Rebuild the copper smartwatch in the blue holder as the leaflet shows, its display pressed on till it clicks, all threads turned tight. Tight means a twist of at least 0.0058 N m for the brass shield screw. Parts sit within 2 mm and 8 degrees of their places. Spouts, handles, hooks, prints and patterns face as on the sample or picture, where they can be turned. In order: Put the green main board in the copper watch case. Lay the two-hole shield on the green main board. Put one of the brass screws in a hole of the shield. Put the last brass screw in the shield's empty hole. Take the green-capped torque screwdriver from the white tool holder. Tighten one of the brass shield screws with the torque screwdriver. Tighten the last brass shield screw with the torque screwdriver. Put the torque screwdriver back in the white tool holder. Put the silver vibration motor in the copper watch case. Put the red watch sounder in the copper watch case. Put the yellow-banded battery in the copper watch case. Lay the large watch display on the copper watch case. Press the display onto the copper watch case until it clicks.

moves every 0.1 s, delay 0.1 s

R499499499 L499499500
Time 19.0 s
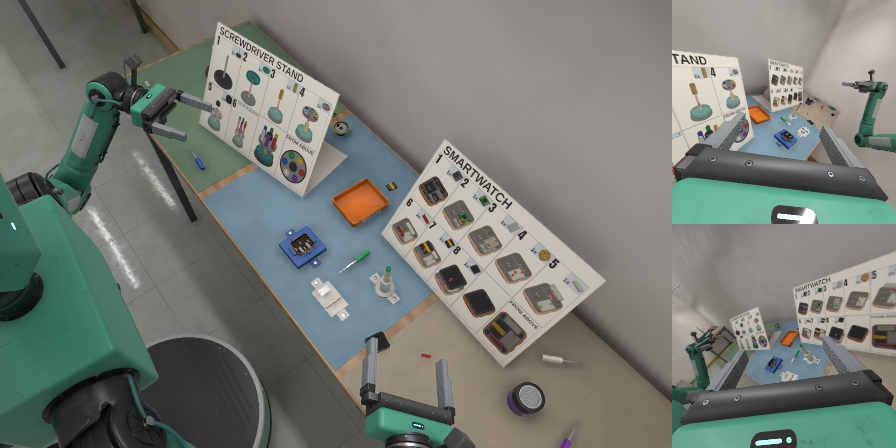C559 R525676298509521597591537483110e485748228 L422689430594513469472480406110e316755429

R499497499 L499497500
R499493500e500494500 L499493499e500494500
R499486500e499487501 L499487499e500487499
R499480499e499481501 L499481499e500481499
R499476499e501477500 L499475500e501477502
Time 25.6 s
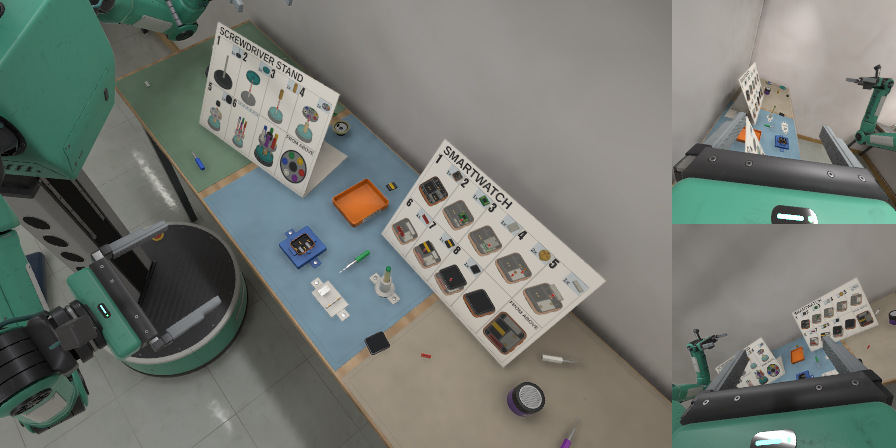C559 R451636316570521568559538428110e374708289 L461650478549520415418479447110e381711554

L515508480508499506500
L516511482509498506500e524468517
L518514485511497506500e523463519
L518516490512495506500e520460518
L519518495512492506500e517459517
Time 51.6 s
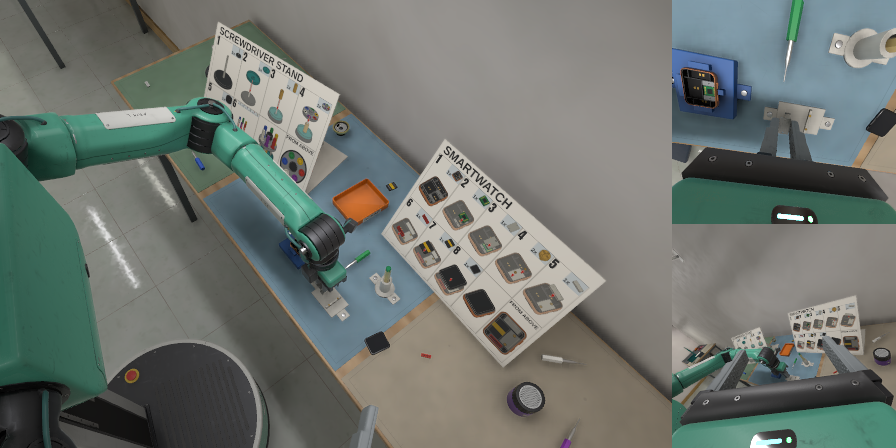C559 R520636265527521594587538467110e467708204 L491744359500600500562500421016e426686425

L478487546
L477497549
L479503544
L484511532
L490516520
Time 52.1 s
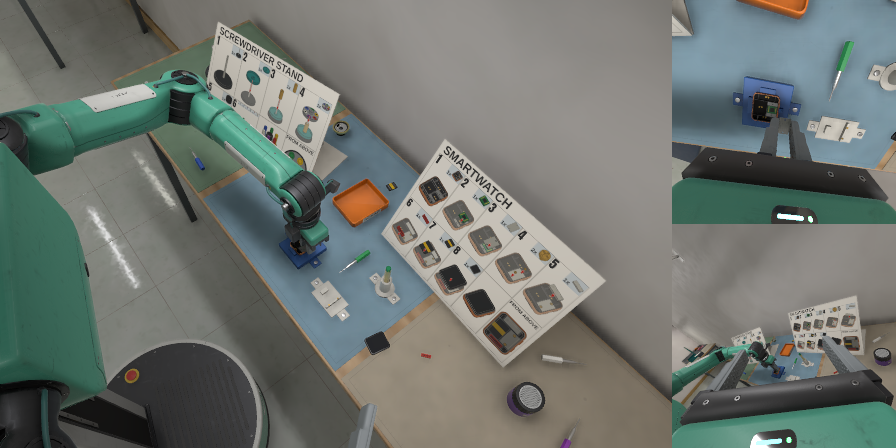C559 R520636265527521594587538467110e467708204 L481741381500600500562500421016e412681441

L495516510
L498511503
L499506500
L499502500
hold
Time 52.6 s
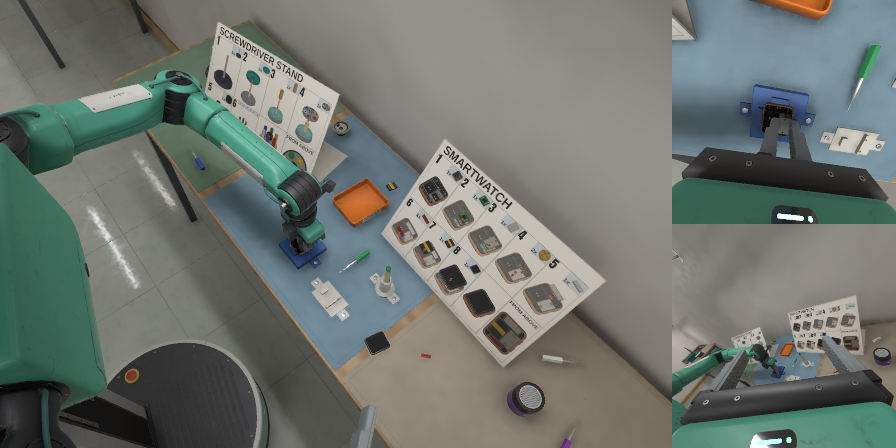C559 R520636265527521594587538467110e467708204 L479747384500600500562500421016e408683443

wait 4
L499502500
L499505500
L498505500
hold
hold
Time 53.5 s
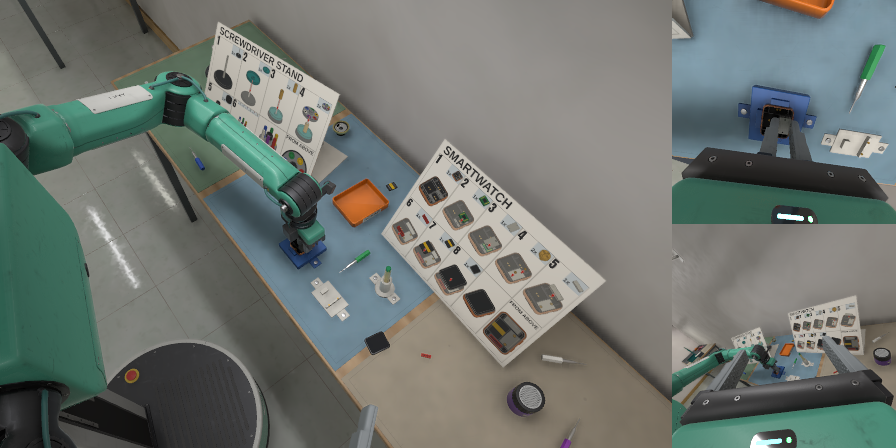C559 R520636265527521594587538467110e467708204 L479749384500600500562500421016e408684443

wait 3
L499499501
L499498501
hold
hold
L499500500
hold
L499500500
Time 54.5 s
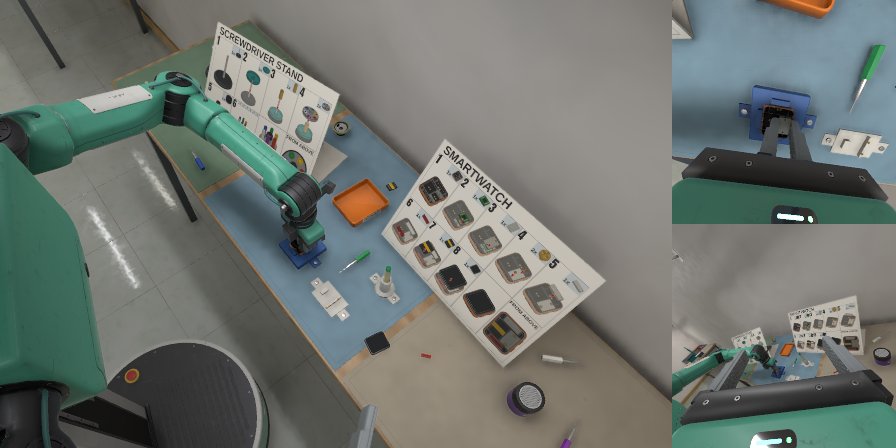C559 R520636265527521594587538467110e467708204 L479748385500600500562500421016e407684443

hold
hold
hold
hold
hold
L499499500500500500506
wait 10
L499491501
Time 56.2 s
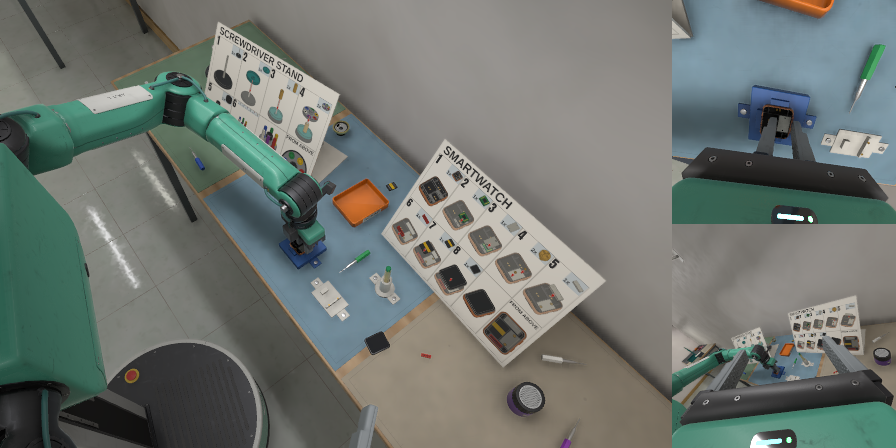C559 R520636265527521594587538467110e467708204 L479749384500600500562500421022e408684443

L500482499
L505475490
L511474477500500500497
L520480462e535495477
L526491451500501500497
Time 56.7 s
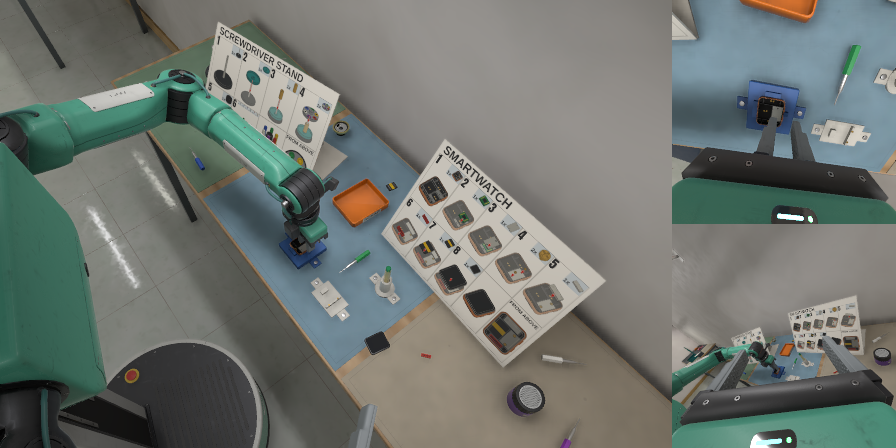C559 R520636265527521594587538467110e467708204 L482740380500600500562500421019e412681441

L529500446
L528505448
L521516459
L514526472
L506531487
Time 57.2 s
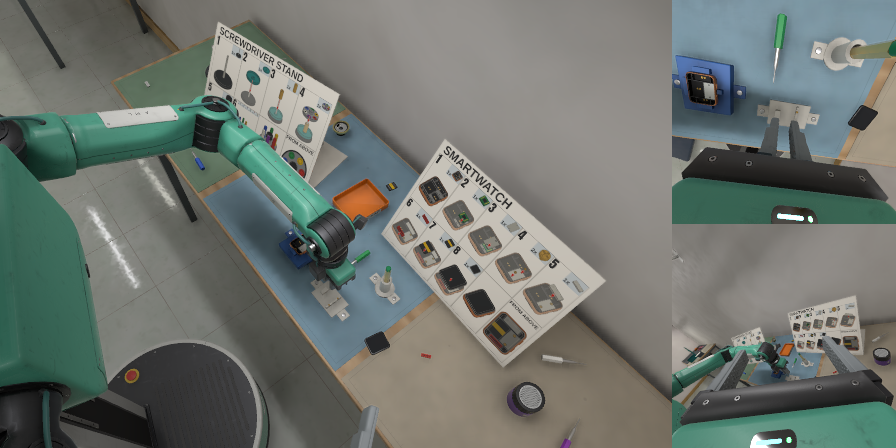C559 R520636265527521594587538467110e467708204 L496741354499600500561501421016e431683421

L501529497500500499497
L498523500
L498514501
L499506501
hold
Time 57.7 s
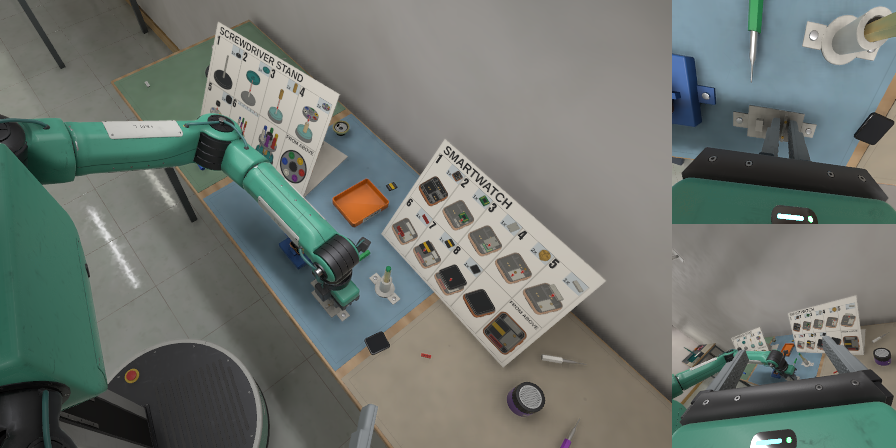C559 R520636265527521594587538467110e467708204 L498754351500600500561500421013e432689416

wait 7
L499500500
L499498500
L499496500
L499495501
L499496501
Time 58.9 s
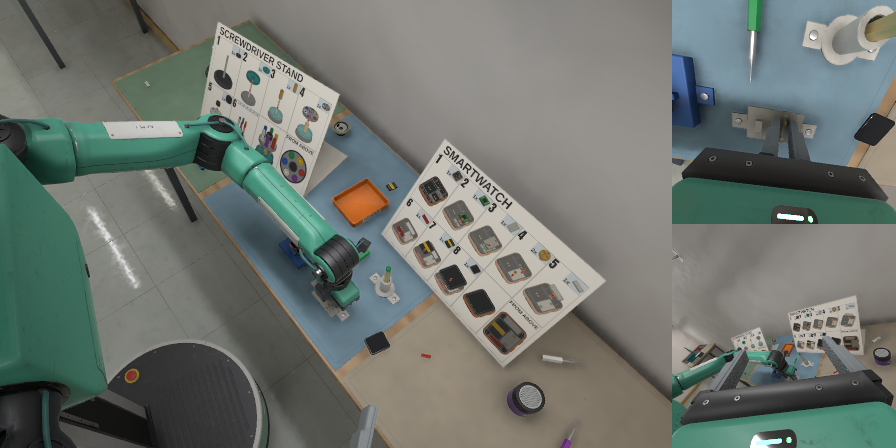C559 R520636265527521594587538467110e467708204 L498754351500600500561500421013e432689416

L499497501
hold
L499498500500500500493
hold
hold
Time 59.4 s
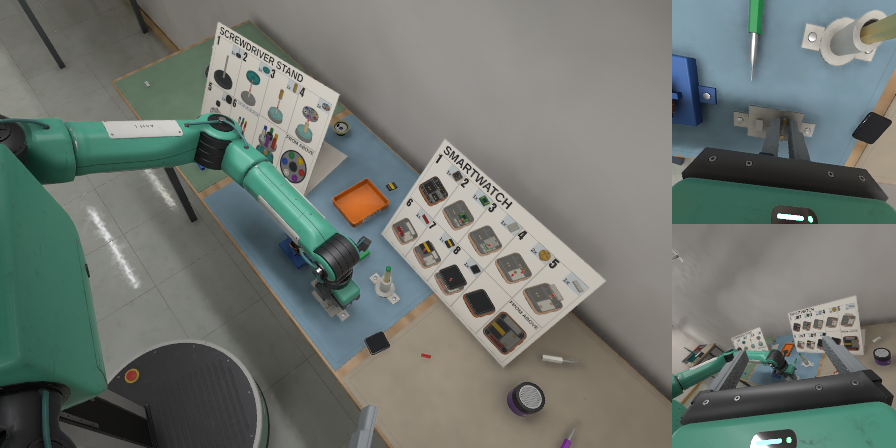C559 R520636265527521594587538467110e467708204 L498753351500600500561500421012e432689416

hold
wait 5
L499490501500501500500
L498480502500505500500
L496470505500518500500
L492466510500533500500
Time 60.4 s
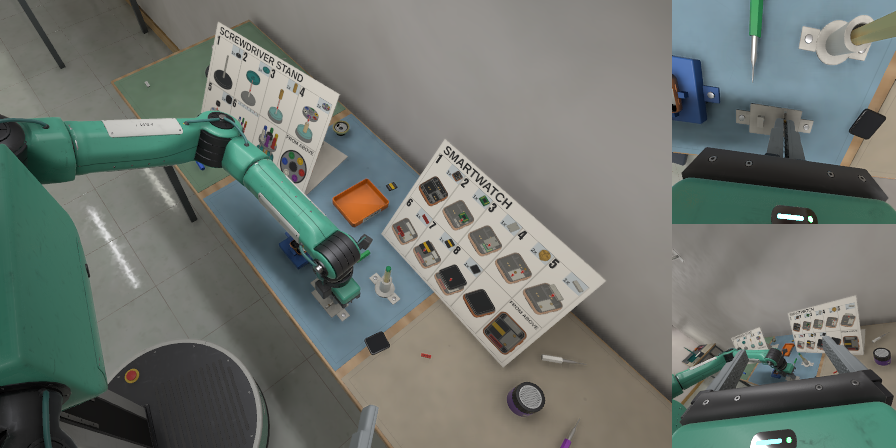C559 R520636265527521594587538467110e467708204 L498749351500600500559500419004e433687417

L487473518500541500500
L482483525500544500500
L481491528500545500500
L481495528500545500500
L482498526499545500500
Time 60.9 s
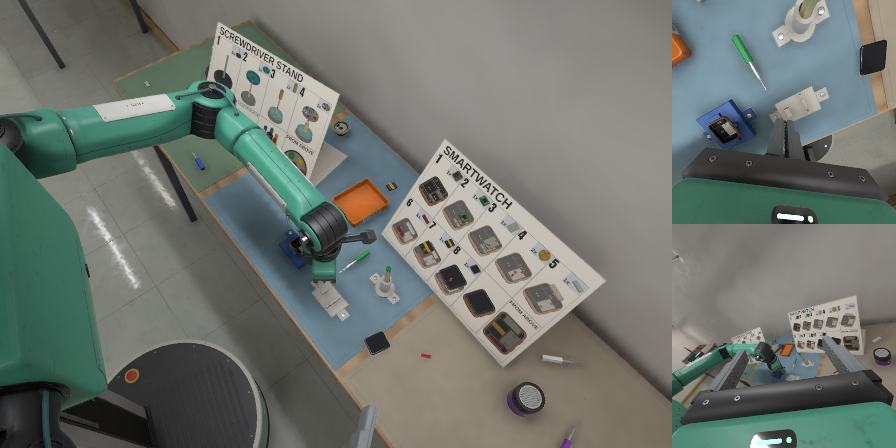C559 R520636265527521594587538467110e467708204 L492737361500600501491501400004e429676429

L483498526500545500500
L483500527500546500500
L483501528500546500500
L482504530500545500500
L481507529500543500500
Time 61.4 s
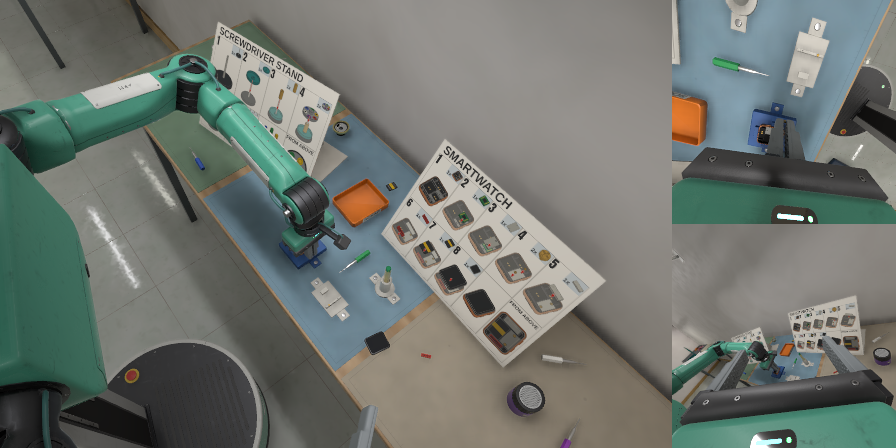C559 R520636265527521594587538467110e467708204 L483737375501600500420501439004e419670441

L485515522500535500500
L490521514500525500500
L495520507500513500500
L498514502
L499507500
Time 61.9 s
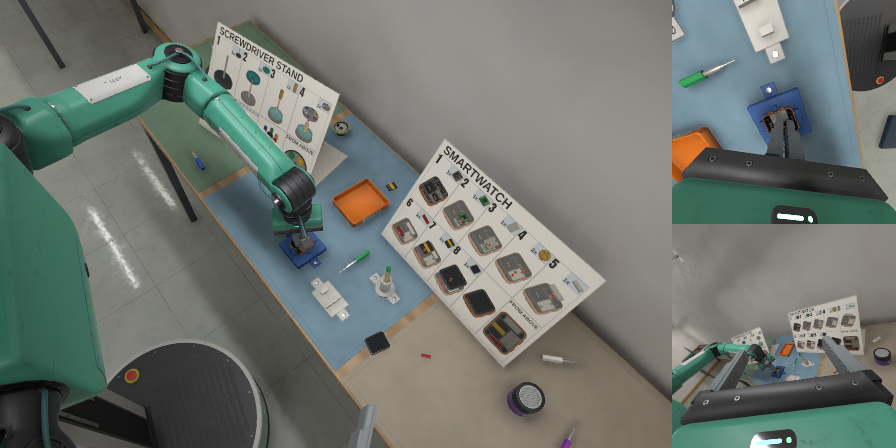C559 R520636265527521594587538467110e467708204 L477745385501600500401501490004e411670447

hold
hold
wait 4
L499501500
L499502499
L499504499
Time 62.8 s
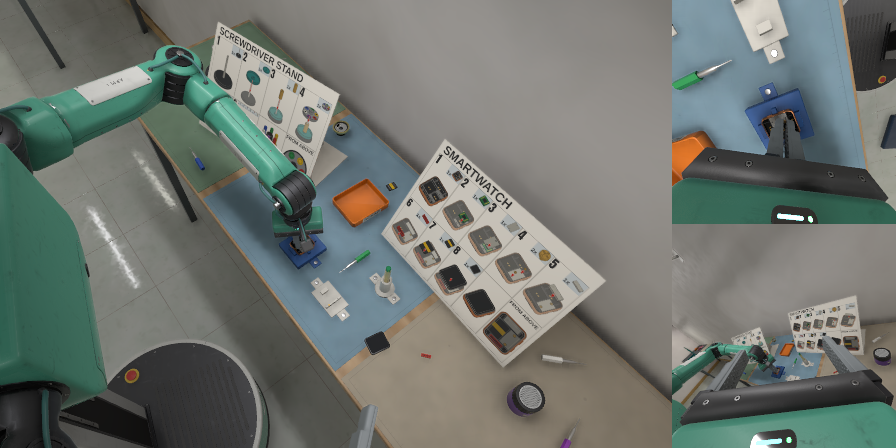C559 R520636265527521594587538467110e467708204 L477748385501600500401501490004e411671447

L499503499
L499502500
hold
hold
hold
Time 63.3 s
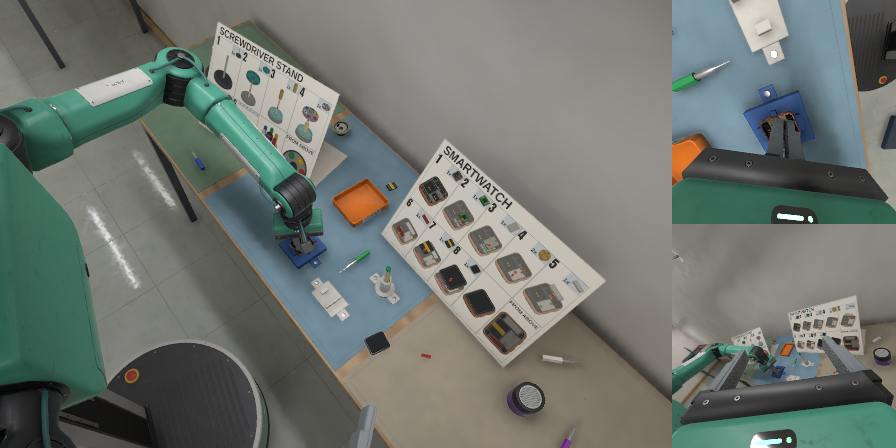C559 R520636265527521594587538467110e467708204 L477749384501600500401501490004e411672446

hold
hold
hold
L499500500500500500505
hold
hold
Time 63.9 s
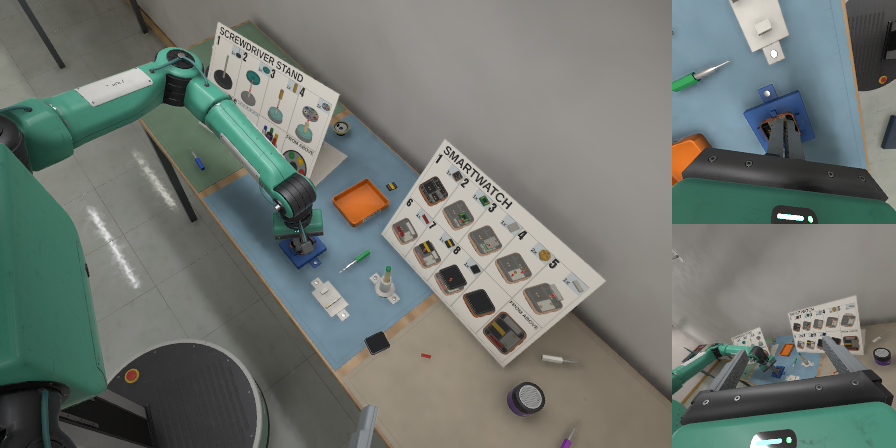C559 R520636265527521594587538467110e467708204 L477749384501600500401501490004e411672446

L499499500
hold
hold
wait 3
L499499501
L498499502
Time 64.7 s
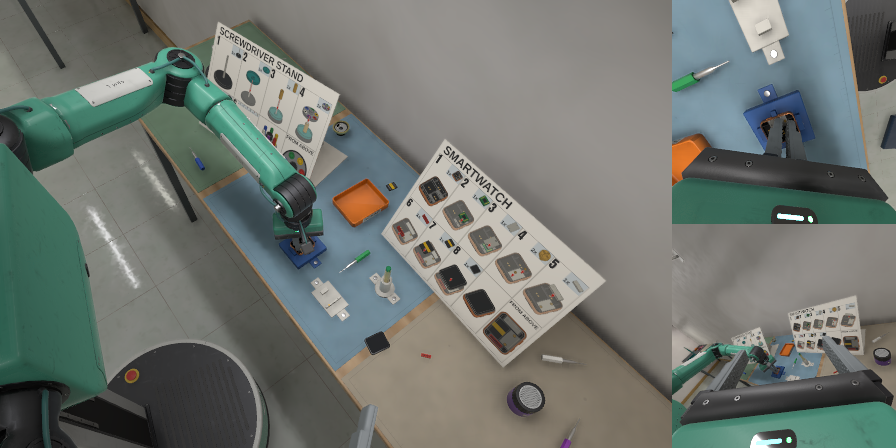C559 R520636265527521594587538467110e467708204 L477749384501600500401501490006e411672446

L498497502
L499494501
L499487501500498500500
L499481499500494500500
L502477492500482500500
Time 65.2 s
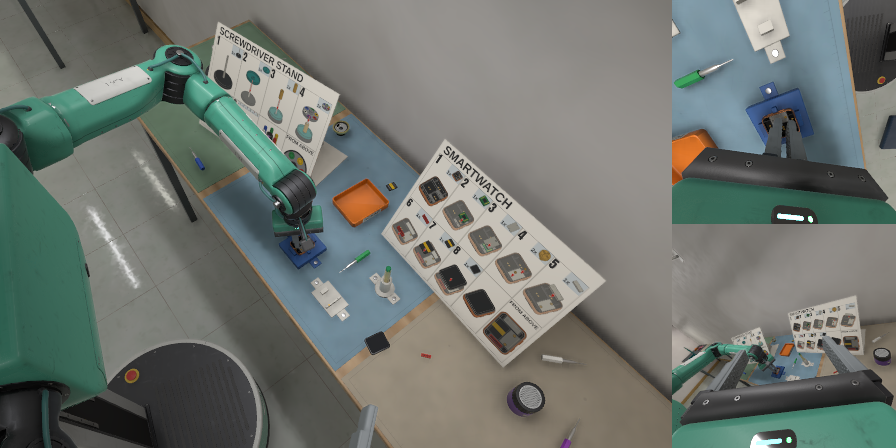C559 R520636265527521594587538467110e467708204 L477746385501600500401501488007e411670447

L505477483500470500507e514495492
L508484477500463501500
L509492474500462501500
L509497474500461500500
L508498475500461499500
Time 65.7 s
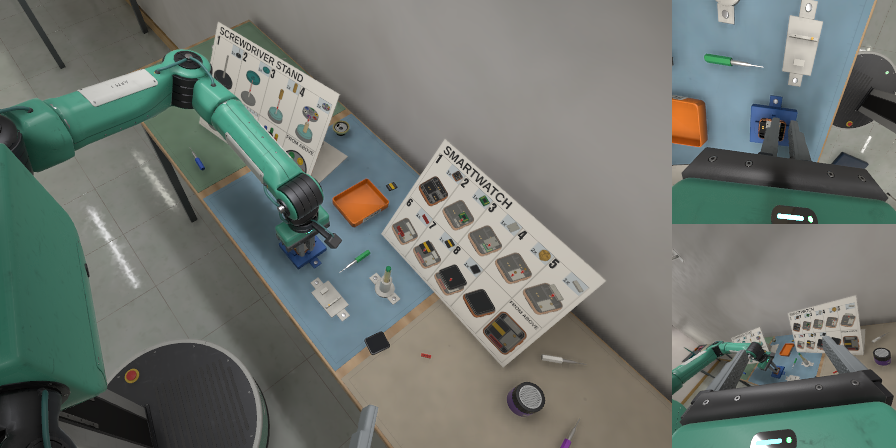C559 R520636265527521594587538467110e467708204 L481738374500600500424500435014e417670443

L508498476500461500500
L509499476500461500500
L509500475500462500500
L510500475500462500500
L510501474500461500500
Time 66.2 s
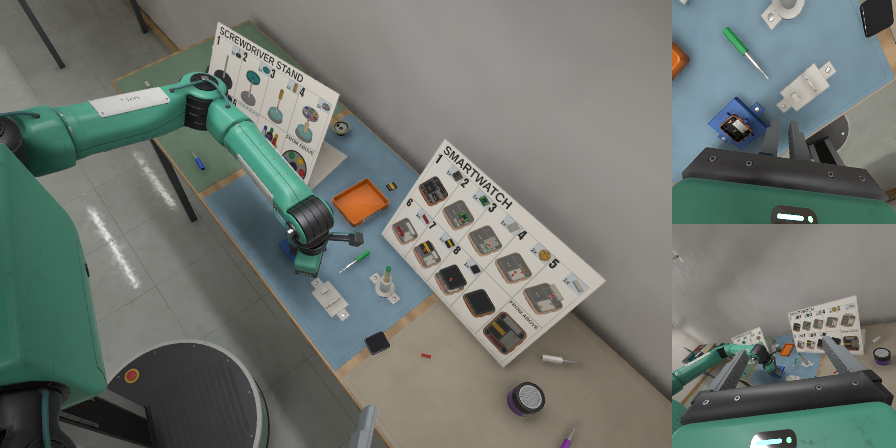C559 R520636265527521594587538467110e467708204 L486738361500600500484500401014e425676433

L511503474500461499500
L511509473500461499500
L511515474500462500500
L507522484500471500500
L502527494500481500500
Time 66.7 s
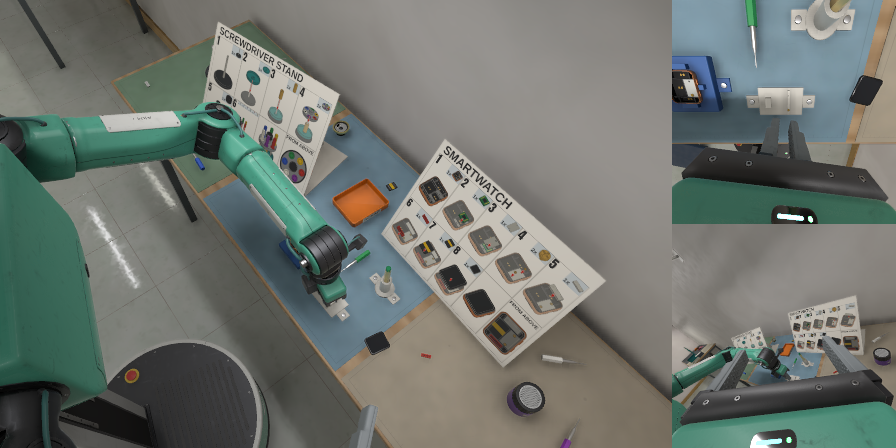C559 R520636265527521594587538467110e467708204 L493743347500600500551500414014e432684419

L499523500500490499500
L499515500
L499507500
L499502500500501500500
hold
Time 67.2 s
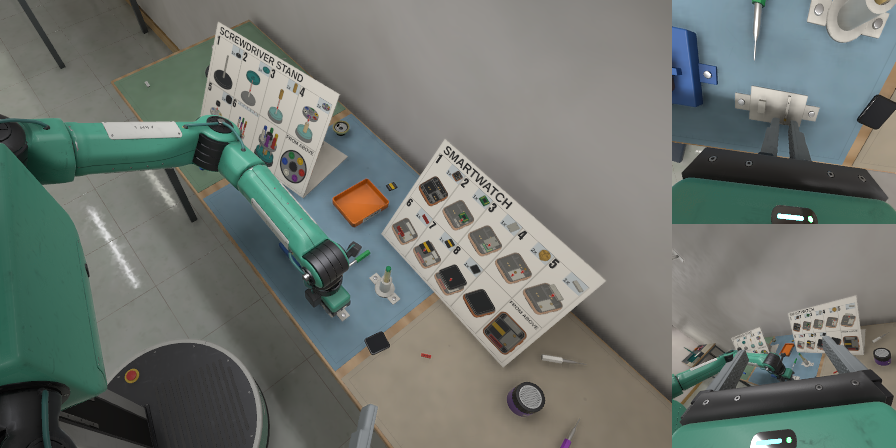C559 R520636265527521594587538467110e467708204 L493752347500600500562500421014e431690416

hold
hold
hold
hold
L499499501
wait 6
L498500501
L498502500
hold
hold
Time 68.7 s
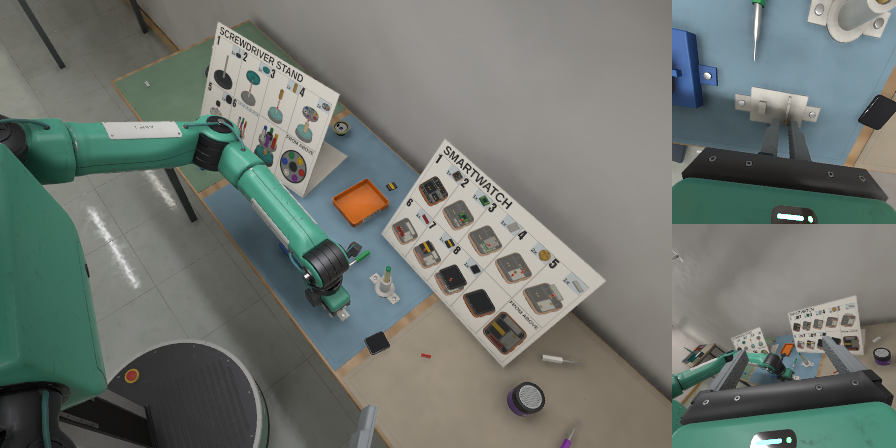C559 R520636265527521594587538467110e467708204 L493752347500600500561500421014e431690416

L499499501500500500492
hold
hold
hold
hold
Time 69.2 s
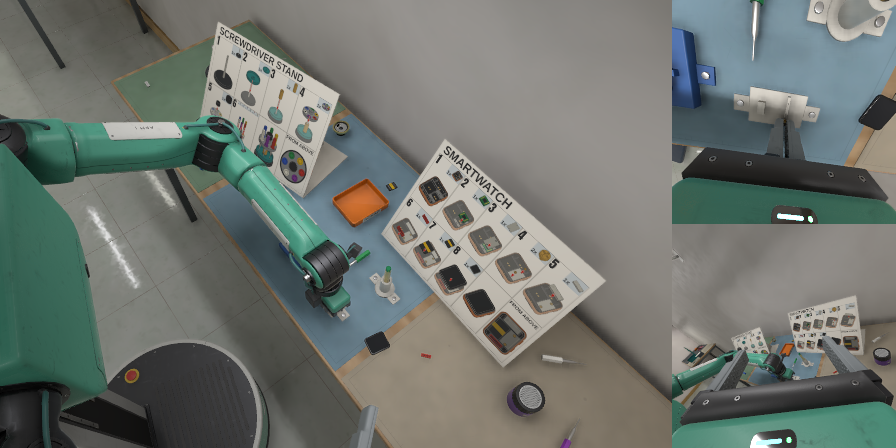C559 R520636265527521594587538467110e467708204 L493753347500600500561500421004e431690416

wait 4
L498499501500500500508
hold
hold
L499499500
hold
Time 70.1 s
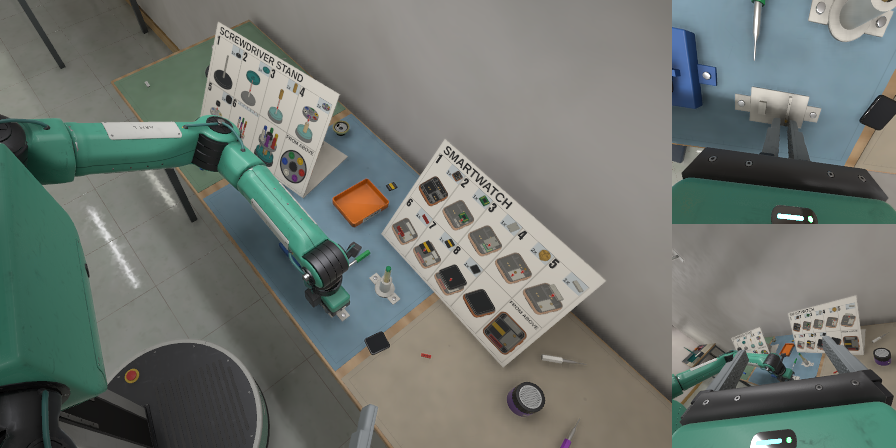C559 R520636265527521594587538467110e467708204 L493753347500600500561500421012e431690416

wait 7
L499499500
hold
L499499500500499500494
hold
hold
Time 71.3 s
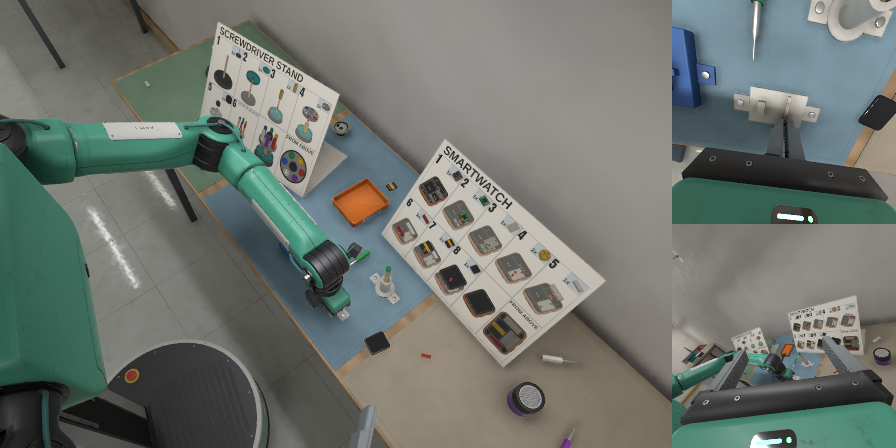C559 R520636265527521594587538467110e467708204 L493753347500600500562500421004e431690416

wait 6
L499492501500501499500
L498482502500503499500
L497471505500511500500
L495465510500522500500
L491470524500532500500
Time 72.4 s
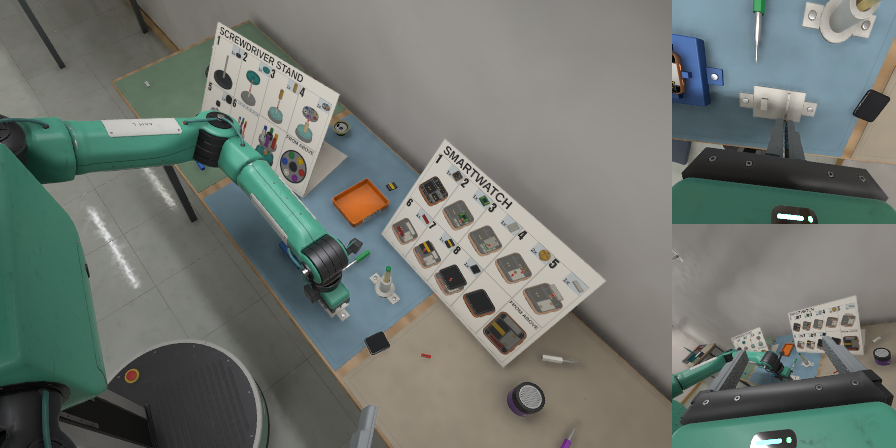C559 R520636265527521594587538467110e467708204 L493746348500600500556500417004e432687418

L486481538500538500500
L484491544500541500500
L484495543500542500500
L485498543500542501500
L486501543500541500500
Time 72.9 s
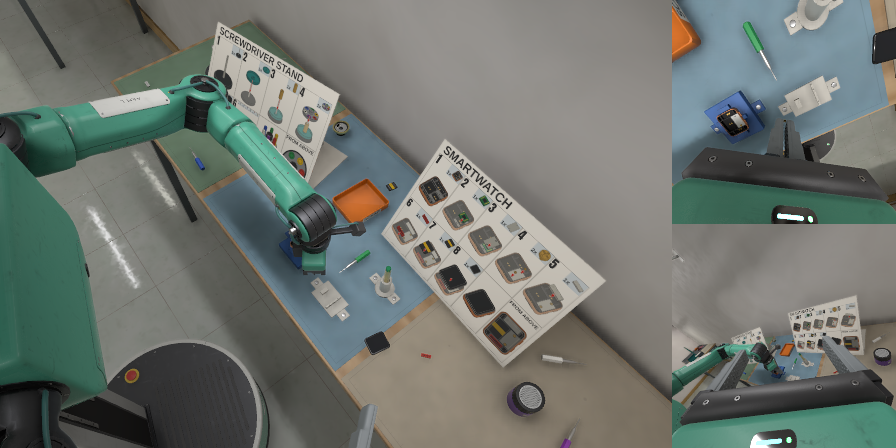C559 R520636265527521594587538467110e467708204 L487737366501600500491500400004e424676434

L485505543500538500500
L486510540500533500500
L490516528500523500500
L495520514500514500500
L498518505
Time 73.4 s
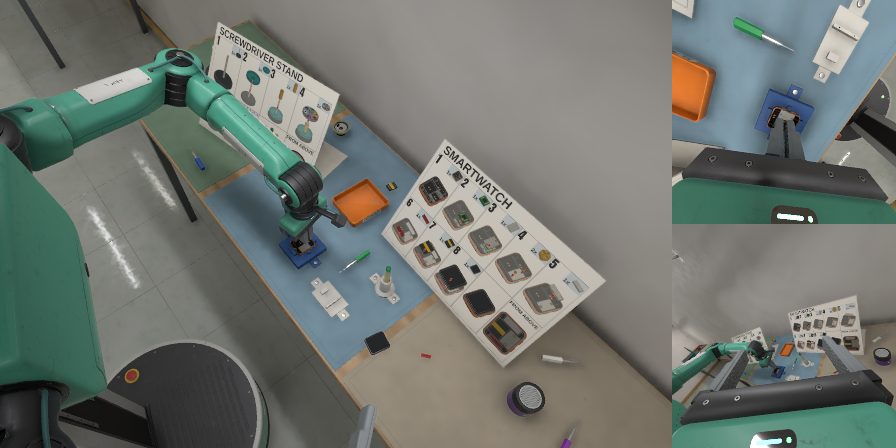C559 R520636265527521594587538467110e467708204 L480741386500600500435500424004e411672446

L499513501
L499506500
hold
hold
L499499500
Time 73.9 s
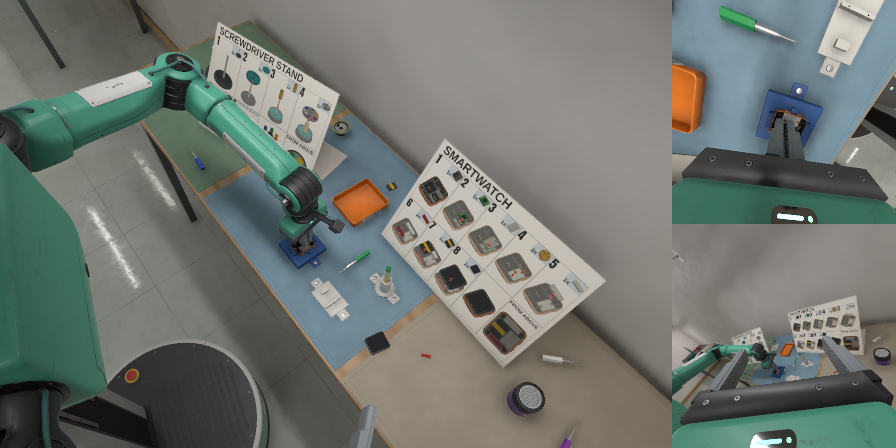C559 R520636265527521594587538467110e467708204 L480747387500600500431500428004e410674446

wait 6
L499501500
L499502500
L499503500500501500500
L499502501
L499502501
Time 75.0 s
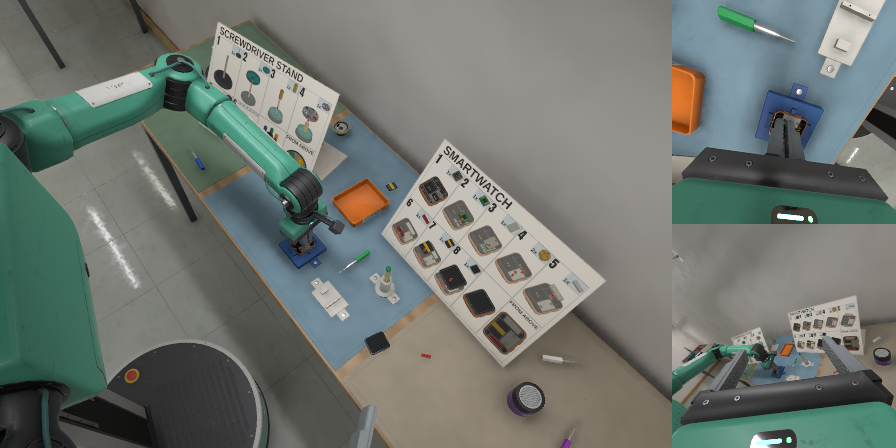C559 R520636265527521594587538467110e467708204 L480748387500600500431500428004e410675446

L498502501
L498502500
hold
L499499500
hold
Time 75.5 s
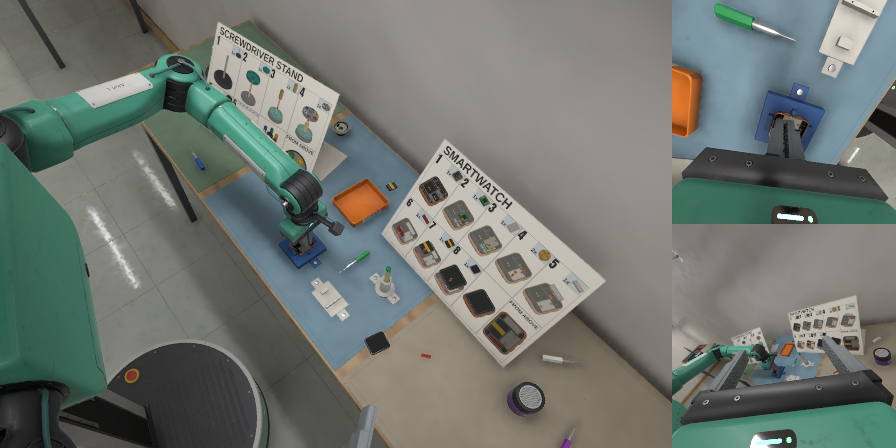C559 R520636265527521594587538467110e467708204 L480749387500600500430500428004e410675445

hold
hold
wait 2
L499499500500500500505
hold
hold
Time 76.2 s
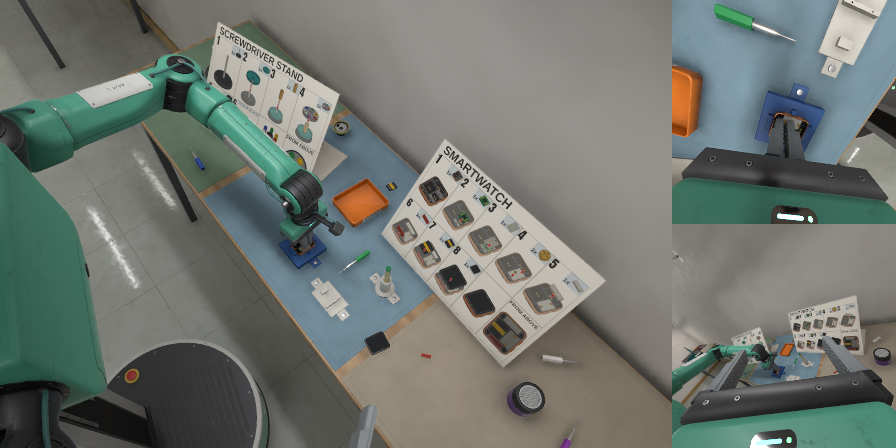C559 R520636265527521594587538467110e467708204 L480749387500600500430500428008e410675445

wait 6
L498497501
L498494501
L499488500
L501482499500499500500
L508475495500497500500
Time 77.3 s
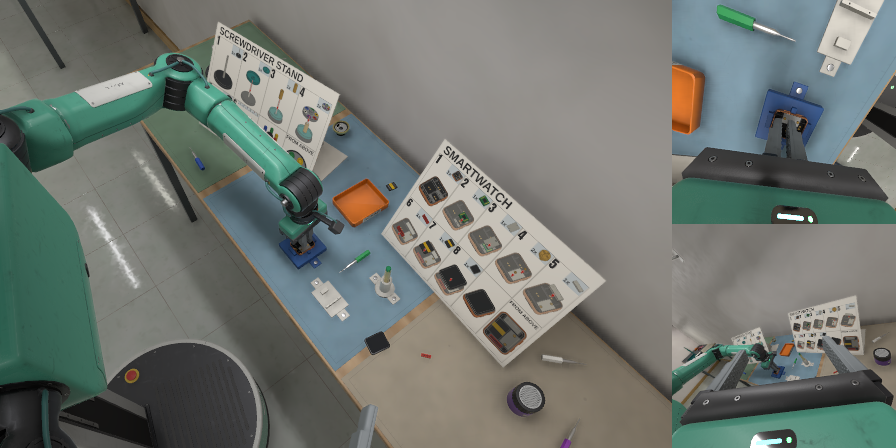C559 R520636265527521594587538467110e467708204 L480747387500600500430500428008e410674446

L517471489500495500532e519487492
L531471481500493500500
L541474476500490500500
L547478472500488500500
L547480472500488500500
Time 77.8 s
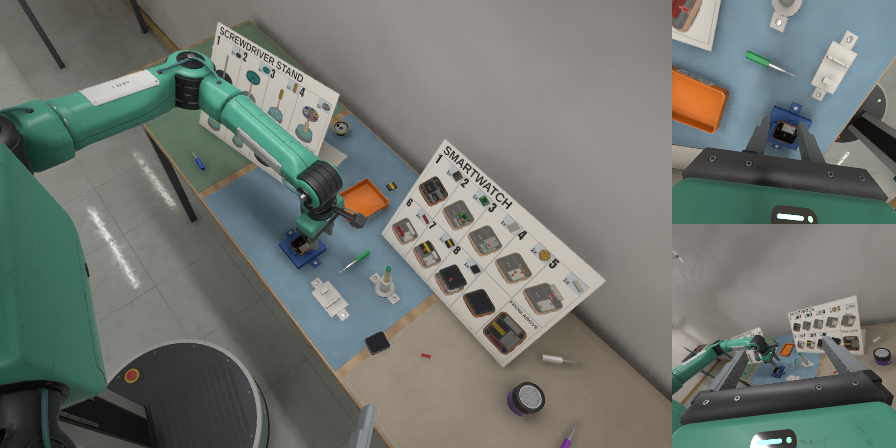C559 R520636265527521594587538467110e467708204 L492733380500600500439500421040e422669439

L546481472500488499500
L547481472500488499500
L547483472500490499500
L544487474500491499500
L532503481500494499500
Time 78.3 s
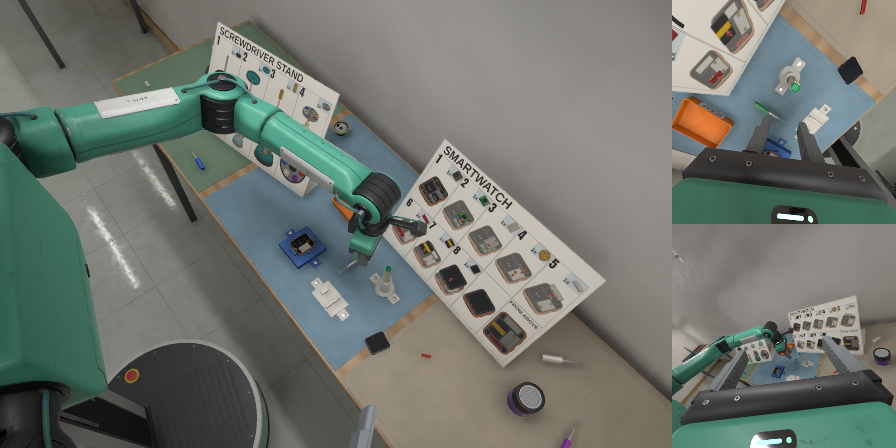C559 R520636265527521594587538467110e467708204 L518724365499600500457500410040e442665417

L516520491500497499500
L505529498
L500527501
L498521501
L498514500
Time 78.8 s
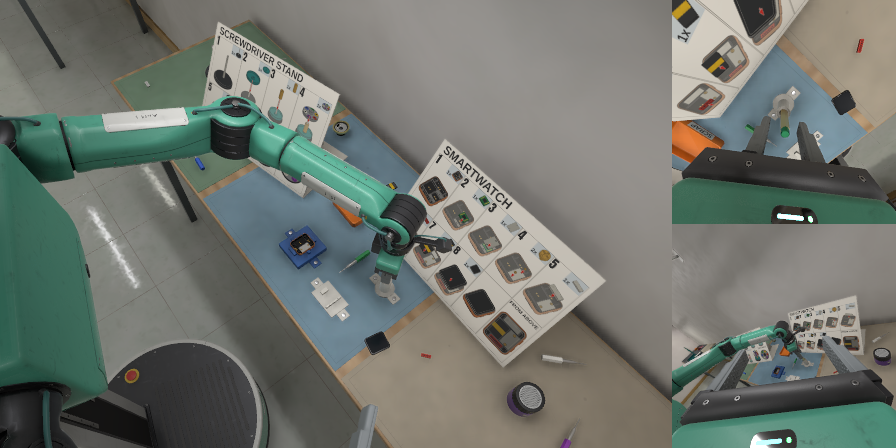C559 R520636265527521594587538467110e467708204 L528732359500600500463500407040e447668405

hold
L498501501
hold
hold
L499499500
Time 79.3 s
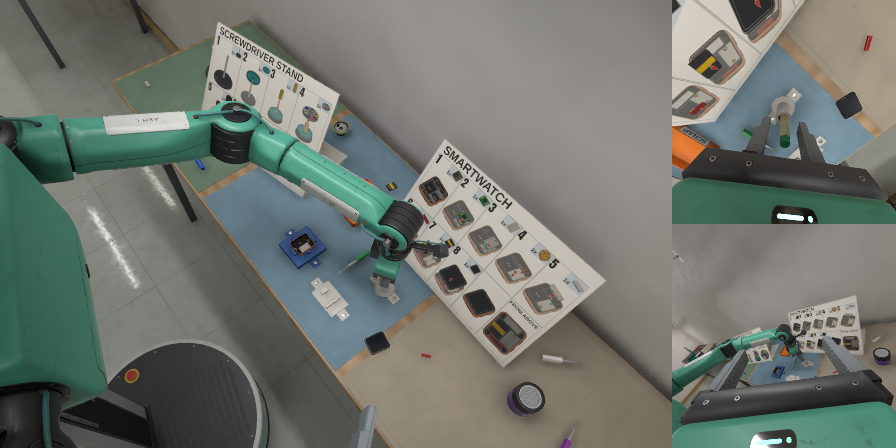C559 R520636265527521594587538467110e467708204 L528736359500600500462500407040e447670405

L499499500
hold
hold
hold
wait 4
L499502501500500500491
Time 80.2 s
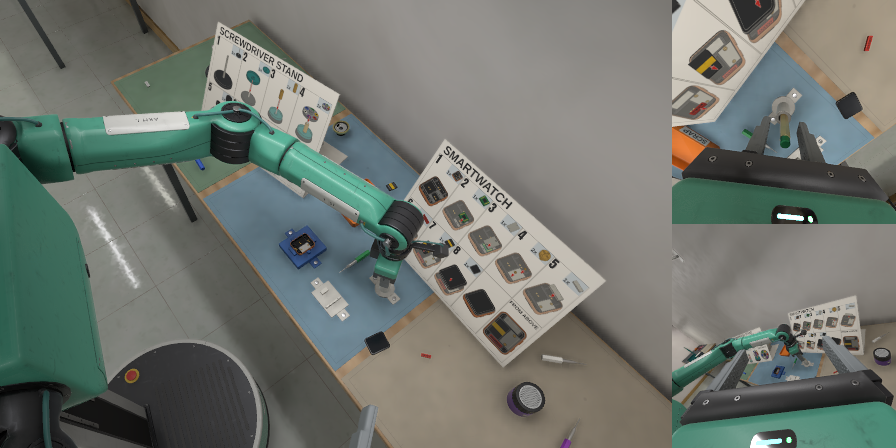C559 R520636265527521594587538467110e467708204 L528736359500600500462500407040e447670405

L499505501
L498505501500500500492
L498503501
L499501501
L499500501
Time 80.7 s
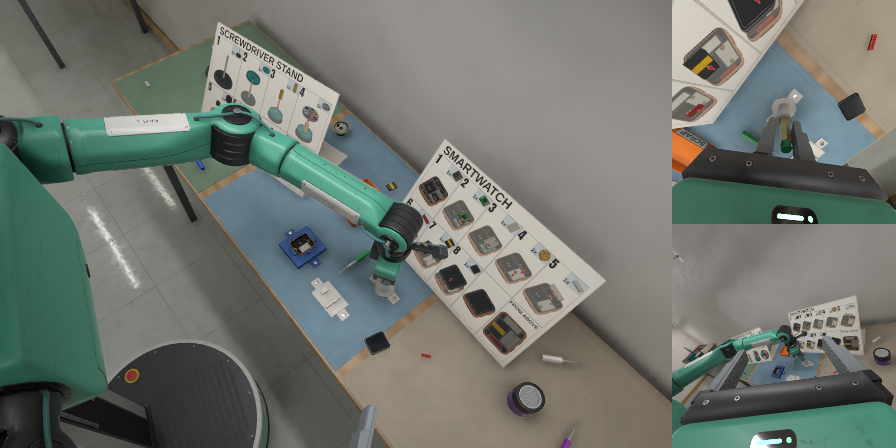C559 R520636265527521594587538467110e467708204 L528739359500600500462500407022e447671404

hold
L498499500500500500491
hold
L499499500500500500494
L499499501
